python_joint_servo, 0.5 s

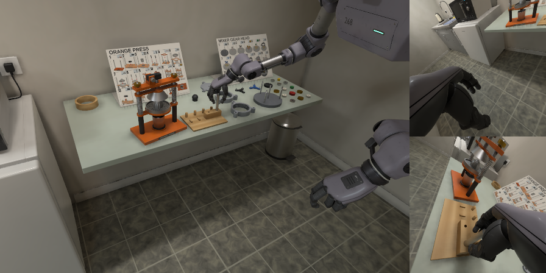R joints -27 36 101 18 -38 26, 347 -470 876, -1 0 -100, 99 -17 -1, 27, tips 15 24 124, 22 65 126, 5 67 125, -11 40 66, -27 37 59. L joints -48 12 139 15 -60 5, 200 256 947, -14 -15 -98, -99 10 12, 59, tips 15 -9 124, 24 -84 125, 5 -84 126, -11 -40 66, -27 -37 60. Torso joints 690. Base. Camera 654 650 1479, -18 -79 -58, -98 18 6
right.servo_j([-0.467, 0.636, 1.771, 0.310, -0.668, 0.459])
right.gripper.move(0.027)
right.move_thumb(0.015, 0.024, 0.124)
right.move_index(0.022, 0.065, 0.126)
right.move_middle(0.005, 0.067, 0.125)
right.move_ring(-0.011, 0.040, 0.066)
right.move_little(-0.027, 0.037, 0.059)
left.servo_j([-0.839, 0.205, 2.427, 0.260, -1.046, 0.084])
left.gripper.move(0.059)
left.move_thumb(0.015, -0.009, 0.124)
left.move_index(0.024, -0.084, 0.125)
left.move_middle(0.005, -0.084, 0.126)
left.move_ring(-0.011, -0.040, 0.066)
left.move_little(-0.027, -0.037, 0.060)
torso.move(0.690)
base.move(0.000, 0.000, 0.000)

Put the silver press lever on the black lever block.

right.servo_j([-0.451, 0.612, 1.741, 0.308, -0.655, 0.432])
right.gripper.move(0.011)
right.move_thumb(0.015, 0.032, 0.124)
right.move_index(0.022, 0.055, 0.125)
right.move_middle(0.005, 0.058, 0.125)
right.move_little(-0.028, 0.037, 0.059)
left.servo_j([-0.840, 0.206, 2.427, 0.261, -1.045, 0.085])
left.move_thumb(0.015, -0.010, 0.124)
left.move_ring(-0.012, -0.041, 0.065)
left.move_little(-0.027, -0.037, 0.059)
